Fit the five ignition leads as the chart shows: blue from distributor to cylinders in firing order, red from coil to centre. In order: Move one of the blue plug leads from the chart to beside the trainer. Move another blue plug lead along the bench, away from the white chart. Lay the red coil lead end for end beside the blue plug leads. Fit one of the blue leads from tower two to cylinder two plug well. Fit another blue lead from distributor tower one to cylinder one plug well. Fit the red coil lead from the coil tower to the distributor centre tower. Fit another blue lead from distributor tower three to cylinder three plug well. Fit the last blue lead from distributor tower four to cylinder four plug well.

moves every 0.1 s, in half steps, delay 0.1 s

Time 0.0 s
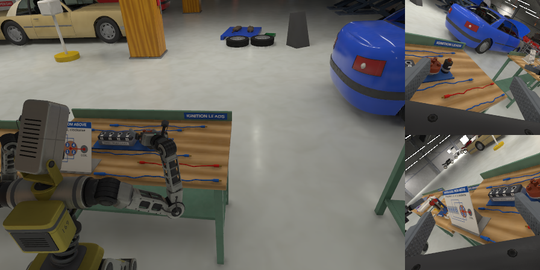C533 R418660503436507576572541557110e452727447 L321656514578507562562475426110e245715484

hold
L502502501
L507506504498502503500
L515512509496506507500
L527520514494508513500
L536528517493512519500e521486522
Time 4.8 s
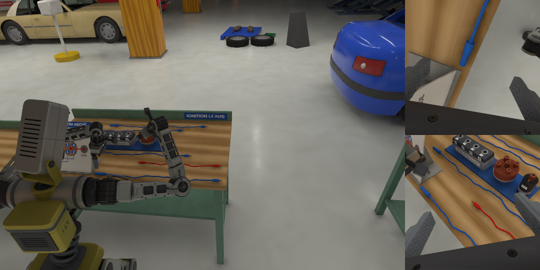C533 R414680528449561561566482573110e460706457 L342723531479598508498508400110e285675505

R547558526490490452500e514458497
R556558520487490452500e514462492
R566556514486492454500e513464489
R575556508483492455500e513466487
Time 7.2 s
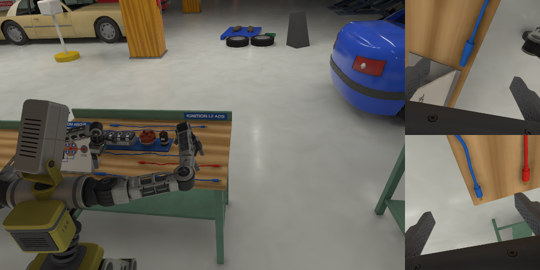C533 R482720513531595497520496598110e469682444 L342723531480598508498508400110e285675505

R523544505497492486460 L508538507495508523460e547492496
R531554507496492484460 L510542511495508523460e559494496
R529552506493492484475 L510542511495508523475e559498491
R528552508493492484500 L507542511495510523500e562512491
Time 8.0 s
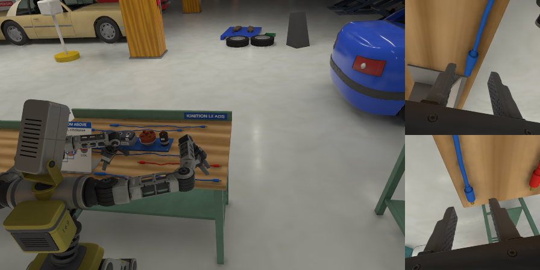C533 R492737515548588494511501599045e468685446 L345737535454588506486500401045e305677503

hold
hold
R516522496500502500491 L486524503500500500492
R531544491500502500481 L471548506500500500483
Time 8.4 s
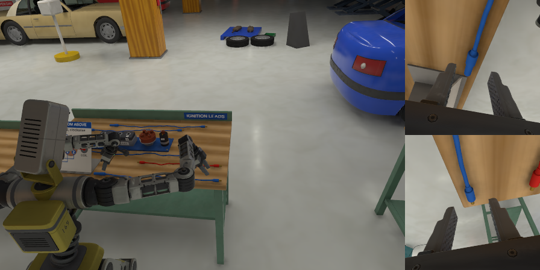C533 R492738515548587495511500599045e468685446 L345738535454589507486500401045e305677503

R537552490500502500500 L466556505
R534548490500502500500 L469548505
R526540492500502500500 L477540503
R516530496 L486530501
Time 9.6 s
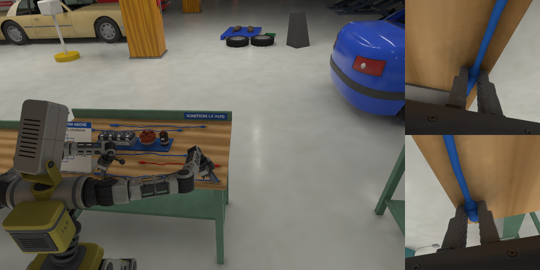C533 R502753512548587494513500599016e468688446 L336753536454589507486500401013e298684504

hold
R499476502 L501480503
R497444501502500501500 L503446499503500499500
R495416492509500501500 L502416492515500495500
R494404482516500500500 L500406484524502491500
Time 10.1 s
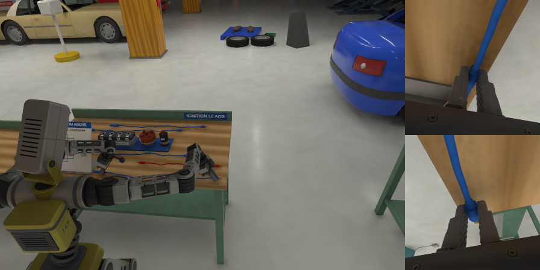C533 R502748512548588494513500599016e468687445 L336748536454589507486501401012e297681505

R496400479519500500500 L500402481530502490500
R496400479519500500500 L501400479533502488500e460424489
R495398478519500500500 L499400478533502488500e468412480
R495398478522500499500 L500400477533500488500
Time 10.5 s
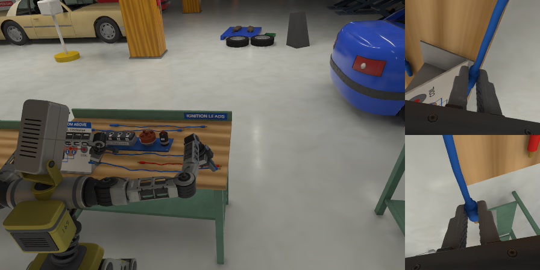C533 R501726508548587506513486598016e470681433 L336726532462588529485525404012e287665504

R495400478522500499500 L500398477533500488500
R495406481519500500500 L500404481532502489500e477434469
R498442487512500500500 L499442490520502494500e488452477
R500482496 L500482496
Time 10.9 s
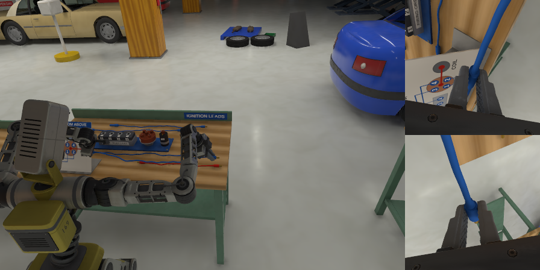C533 R499703503548585520512470595016e470679424 L336704527471581551488550414012e281649498

hold
hold
hold
hold
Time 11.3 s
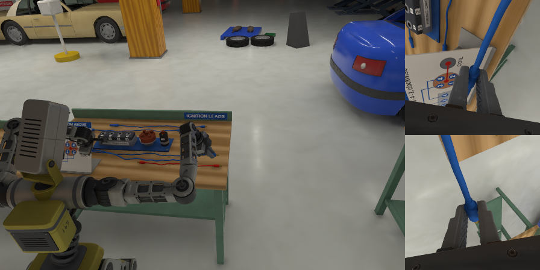C533 R499701503549585522512469594016e470679423 L336701527472580553488552416012e280646497

hold
hold
hold
hold
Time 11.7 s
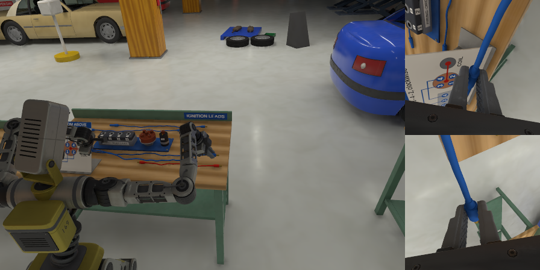C533 R499701503549585522512469594016e470679423 L336701527472580553488552415012e281646497

hold
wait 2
B500500499
B500500495
B501500489
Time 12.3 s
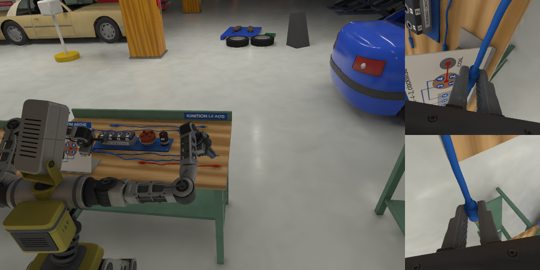C533 R500701502549585521513469594016e470679423 L336701527472580553487552416012e281646497

L500500500 B501500483
B502500478
R501500498 B502500472
B502500466
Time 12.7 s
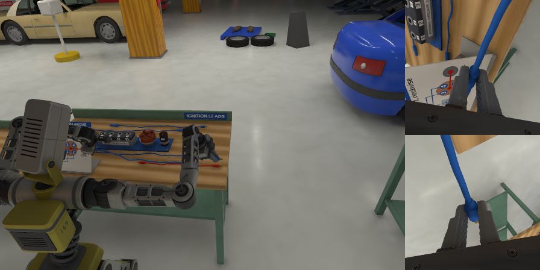C533 R504701494550585519518469593016e470679417 L343701527475580555483552416012e285646500

R501500498 B503500461
L503500499 B503500457
B504500452
R501500498 B504500447
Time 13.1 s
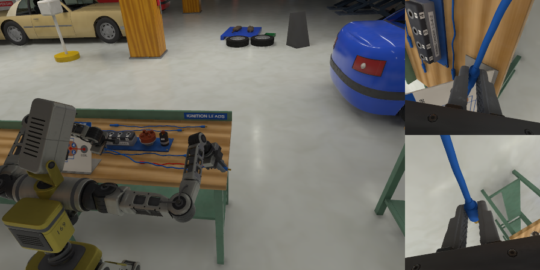C533 R513701473552585512530469590016e469679403 L357702527482580557472552419012e295646507

B504500443
B504499439
R498500499 B505499435
B505500432
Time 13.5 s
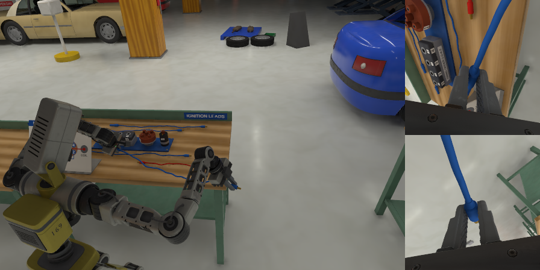C533 R521701443553585503545469583016e465679382 L377702524493580560458552426012e312646515

B505500429
B505500426
R501500498 B506500423
B506499421
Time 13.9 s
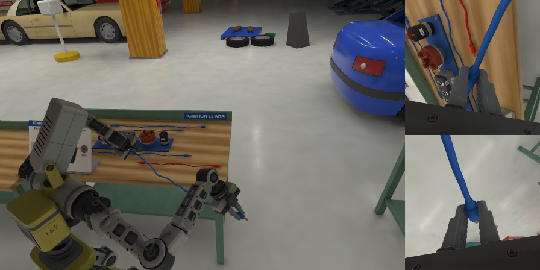C533 R522701404552585491563469571016e454679357 L400702516506580560442552437012e334646521

R500500500500502500500 B506499419
B505499418
B506500417
B506500417
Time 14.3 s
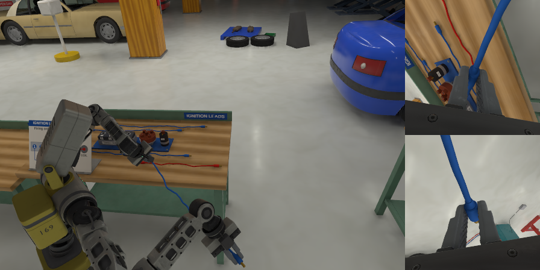C533 R513701361548585478579469552016e436679333 L424702500521580556428552453012e361646522

R500500500 L500500500 B506500417
B506499417
B506499417
B506500418
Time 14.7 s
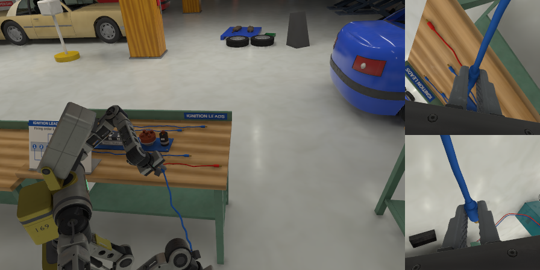C533 R493701321541585466590469530015e412679314 L442702478535580549419552473012e387646516

B506500420
B505500422
B505499424
B505499426
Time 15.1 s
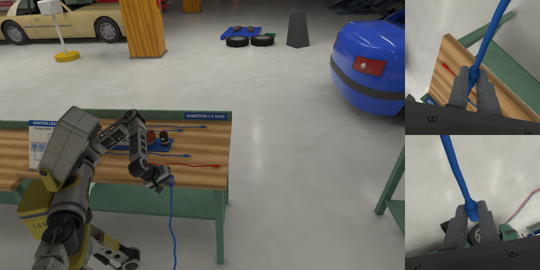C533 R465701289531585457595469507015e384679302 L454702454546580539415552494012e411646504

B505500429
B505500433
B505500436
R502500501 B505500440
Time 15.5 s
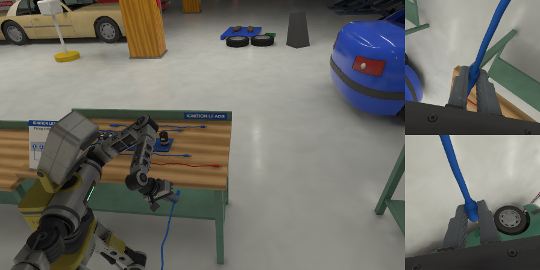C533 R435701267521585451594469487015e358679297 L460702430553580528416552513012e428646488

B504500444
B503500449
B503500453
B503499458
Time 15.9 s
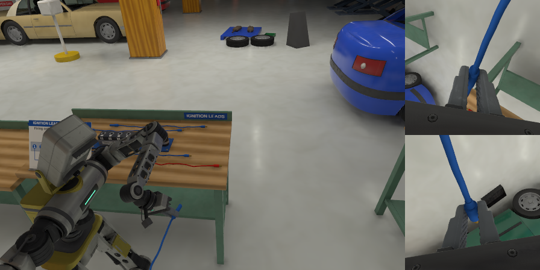C533 R408701255513585448590469471015e337679298 L460702412557580519419552527012e440646473

R502500501 L502500501 B503499463
B503500468
B502500473
L501500503 B501500479
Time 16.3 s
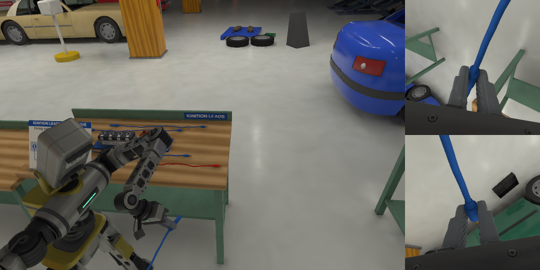C533 R390701250507585447587469461015e323679300 L459702399559580512422552536012e446646462

R500500500 B501500485
R502500501 B501500491
hold
R502500501500498500500 B501500502
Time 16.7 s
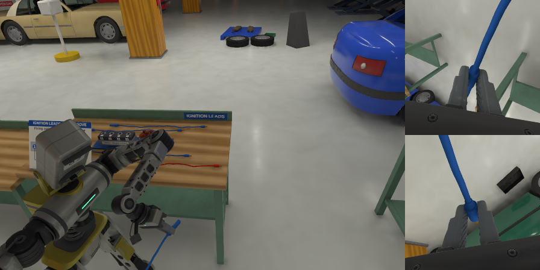C533 R384701248505585447585469458015e318679302 L459702395559580510424552539012e448646458

B503500509
B506500516
B509501523
R503500499 L502500501 B512501529
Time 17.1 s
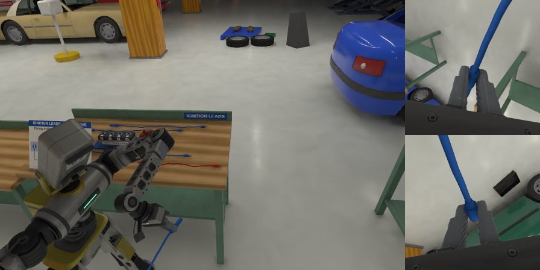C533 R392701249507585447587469461015e322679300 L461702398559580512423552536012e448646460

L501500503 B514500536
B516500542
R502500501 B518501548
B520501553
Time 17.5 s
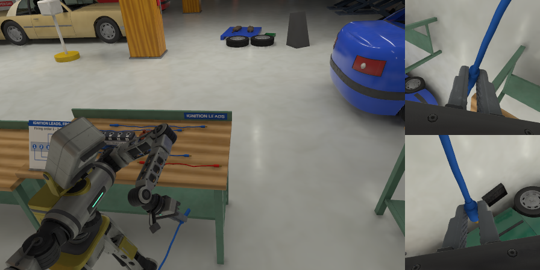C533 R419701253513585449591469472015e342679296 L470702410557580519419552527012e450646468

B522501558
L502500501500498500500 B524501563
B526502568
R502500501 B528502571
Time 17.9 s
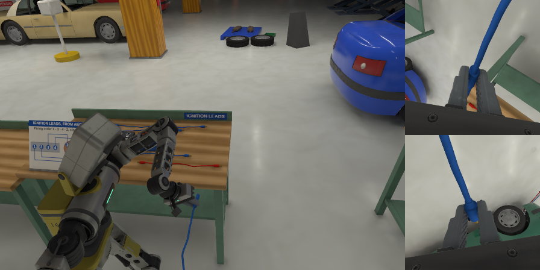C533 R460701265522585452594469489015e375679293 L481701429553580529415552510012e451646482

L499500502 B529502574
B529502577
R500498500 B530502579
B531502581
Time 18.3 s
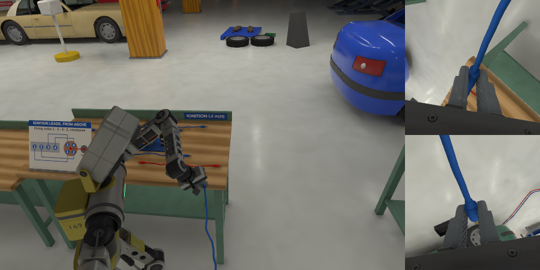C533 R508701292533585458594469511015e418679299 L490702456544580541415552490012e448646500

B531503582
B531503582
R499498502 B531502582
B531502582
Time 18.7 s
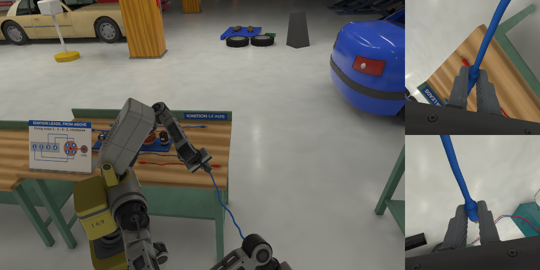C533 R550701332542585468588469535015e461679316 L492702487533580551420552469012e440646518

L500500500 B530502580
B530502578
B529502575
B528502573
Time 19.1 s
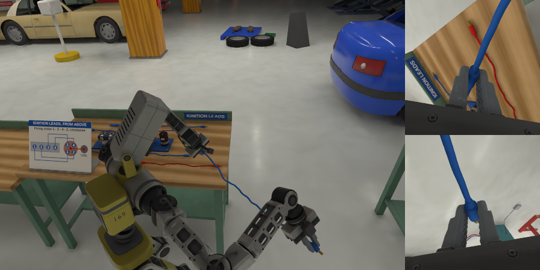C533 R581701380549585479577469556015e499679343 L486702515519580557430552451012e428646534

B526502569
B525502565
B523501560
R499500497 B521501556
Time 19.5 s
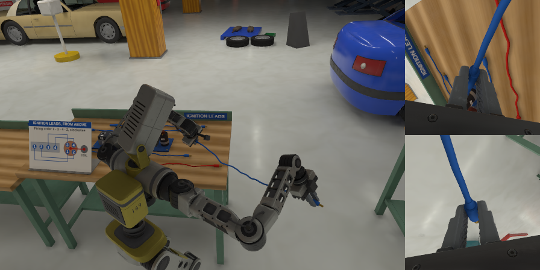C533 R597701427552585490564469571015e525679374 L476702539507580560442552437012e414646544

B519501551
B517501545
L501500498 B515500538
B512500532
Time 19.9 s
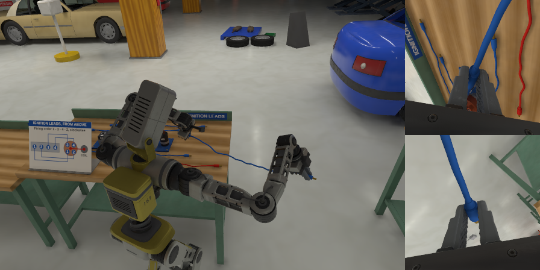C533 R602701461553585498552469579015e540679399 L465702554498580560452552429012e403646550

R499500497 B510500526
B507500519
B505500512
R502500497 L501498498 B502500506
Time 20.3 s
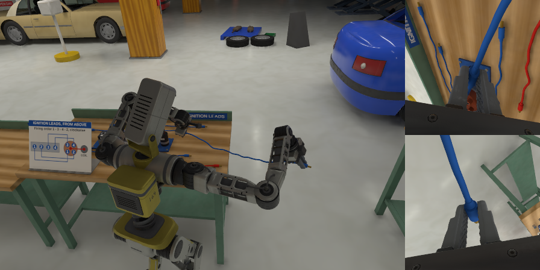C533 R603701477553585502546469583015e546679413 L460702560493580560458552426012e398646552

hold
L501498498500502500500
hold
hold
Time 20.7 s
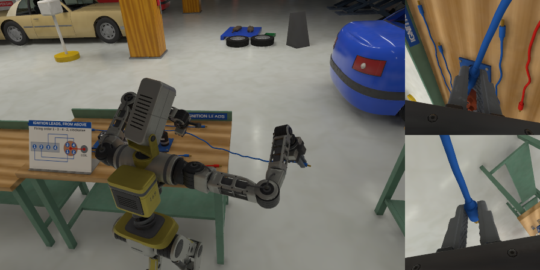C533 R603701478553585502546469583015e546679415 L460701560493580560458552426012e397646553

hold
hold
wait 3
R473498537503498499500 L468498525499498502500
R446496577505496499500 L438496551496494502500
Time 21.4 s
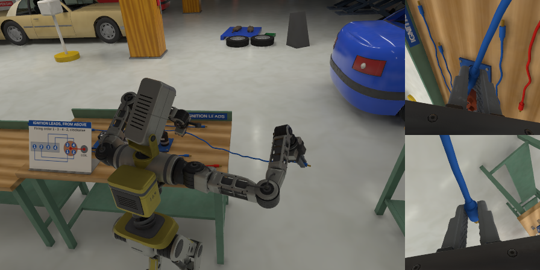C533 R603701478553585502546469583015e546679415 L460701560493580560458552426012e397646553

R434494593507494497500 L427498563493494503500
R436496590508494498500 L428498561494494506500
R440498587508496498500 L430494558497492505500
R439496589508496498500 L430494558497492505500
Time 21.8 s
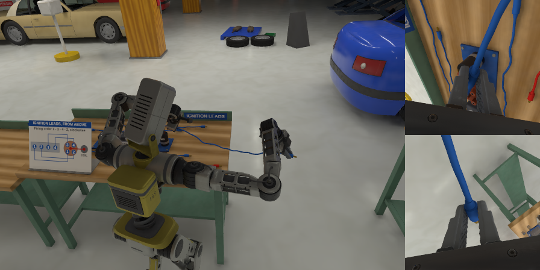C533 R590700497554584509542464583015e550680425 L445701573489582556459548422012e381648557

R436494590508494498500 L429496560495494504500
R436494590507494500500 L429496560495494504500
R436496590507494500500e506502583 L427496559497494505500
R438496591507494497500e501500583 L429496560497494505500
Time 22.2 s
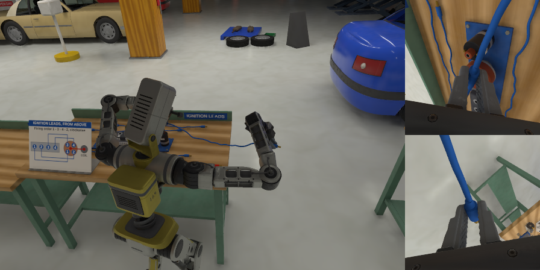C533 R576699517555582515538459583015e553682442 L429700586483583553462544419012e366651557

R439496589507494497500 L429496560495494504500
R437496588508496498500 L429496560495492504500
R437496588508496498500 L430494558498492503500e461506491
R437496588508494498500e477484580 L430496558497494505500e467504489
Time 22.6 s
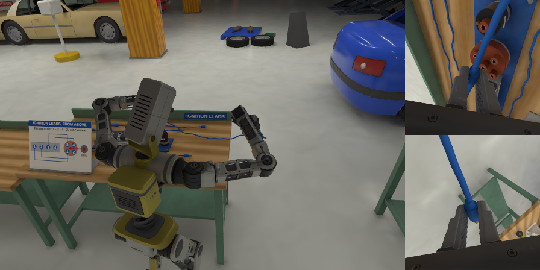C533 R562698537556580522535454582015e552682461 L413699599478584549465540415012e355654556

R437496588508494498500e473482579 L429494560495494504500
R436494590508494498500e467484578 L429494560495494504500e486500496
R436496590508494498500e463476573 L430496558497494505500e482514496
R437496588508494498500e456478572 L430496558498494503500e485518498
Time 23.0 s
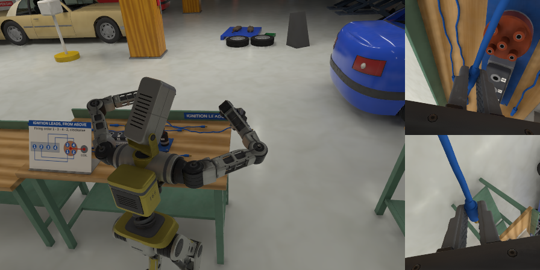C533 R548698557556578528531449580015e546679480 L397698613472585544468535412012e349654554

R437494588508494498500 L429494560496494502500
R437494588508494498500 L429494560495494504500
R437496588508494498500 L429496560497494505500
R437496588508494498500 L430496558497494505500
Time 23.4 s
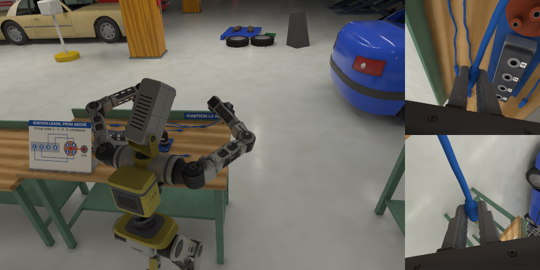C533 R534697576556575535527444578015e535675496 L381697626468586540471531410012e347657554

R436494590508494498500 L430494558497494505500
R437496588508494498500 L431496559497494505500
R443504578507494497500 L437506553498494503500
R452516567 L447518545498496503500
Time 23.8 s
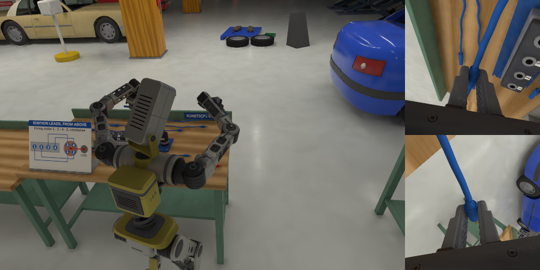C533 R520696596556572541523439576015e518673510 L365696639463586536475527407012e351659556

R465534546501496498500 L461534533498496503500
R477554526496498500500 L475552522498498503500
R491572511493500500500 L489568514498500503500
R497580498491500499500 L496580507497500501500
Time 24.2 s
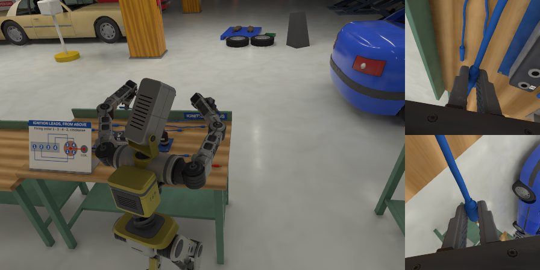C533 R511703607556572542520439577015e505675517 L355704646460586532477525406012e357664560

R500586493491502499500 L499586502
R501586491490502501500 L498588499497500501500
R499586490488502500500 L498588499
R502586489488502500500 L501586498497500501500
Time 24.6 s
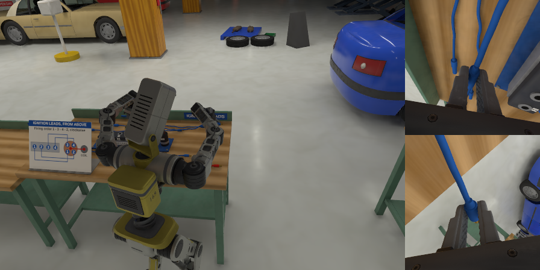C533 R511721606557574536521445581015e503683518 L354723647459586530477522405012e357672561

R502584489490502501500 L500584500
R500578493493502500500 L500578500498500499500
R501564494494502499500 L498564499498500499500
R500550496 L498552499
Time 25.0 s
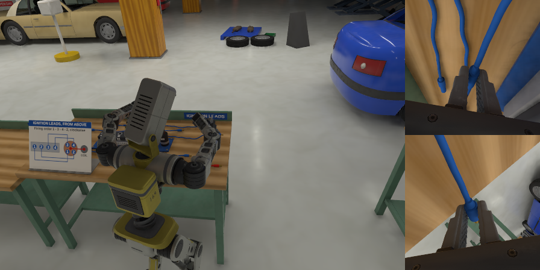C533 R511740604557576529522451584015e498692518 L354741647459586529477521405012e359681562

R501540498499500502500 L498542499
R502534501499500502510 L497532501500500500513
R500520500500500500507 L499518502
L500506500
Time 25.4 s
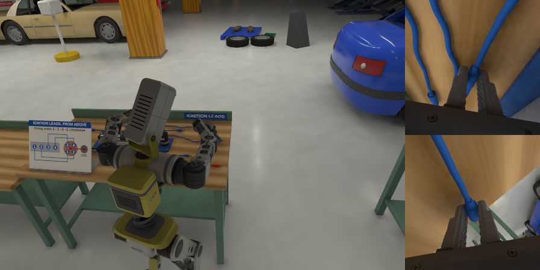C533 R512750604557577528523453585026e494696519 L354751647459587529477520405026e361687563

hold
hold
hold
R493472496 L505470496
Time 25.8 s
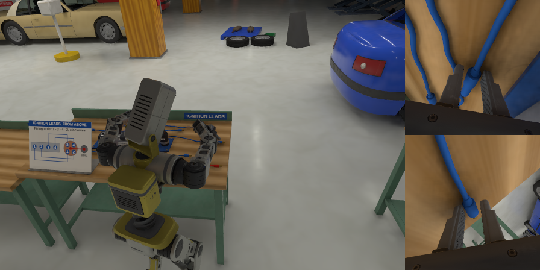C533 R512751604558577528523452585022e494696519 L354752647459587529477520405025e362687563

R485442493 L511440493
R488420493 L510418492
R491414495e517468499 L506412494
R493412496497500501500e510462499 L500410496
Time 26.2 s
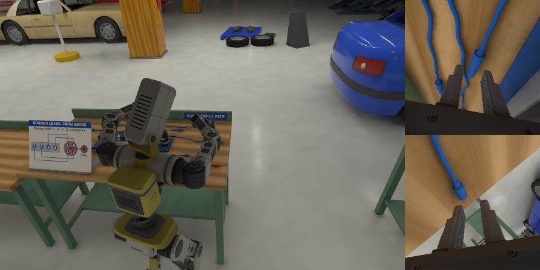C533 R509737602558577528523452585022e499691518 L356738646459587529477521405025e358680562

R490416494497498501503e505458503 L499414490497500501500e491454492
R475434487493496503500 L492430474496498502500
R457460478487496506504 L489448456496498502500
R437488469481494507500 L484472439495496501500
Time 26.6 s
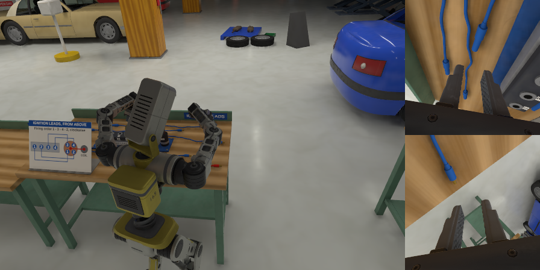C533 R505721600555579526522456587030e501683518 L355721642458587527477519405025e354670560

R422508459480492509505 L480490425492494502500
R415520455477490512500 L479500415491494504500
R411524453474490512504 L481502409491496504500
R410526452475490510500 L479504408491496504500
